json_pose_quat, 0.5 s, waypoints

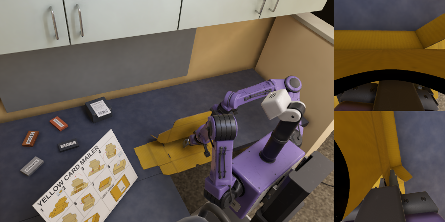R 411 -63 110, 23 29 -93, 96 -23 16, 7. L 406 36 20, 39 -18 -91, -42 -91 0, 94. Base. Camera -154 824 1188, 51 -50 -71, -62 -78 11
{"right": {"position": [0.411, -0.063, 0.110], "rotation": [0.044, -0.762, -0.620, -0.183], "gripper": 0.007}, "left": {"position": [0.406, 0.036, 0.020], "rotation": [0.047, 0.953, -0.210, 0.212], "gripper": 0.094}, "base": [0.000, 0.000, 0.000]}

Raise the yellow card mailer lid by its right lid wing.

{"right": {"position": [0.477, -0.079, 0.144], "rotation": [0.070, -0.766, -0.618, -0.163], "gripper": 0.000}, "left": {"position": [0.408, 0.036, 0.012], "rotation": [0.046, 0.954, -0.208, 0.212]}, "base": [0.000, 0.000, -0.001]}
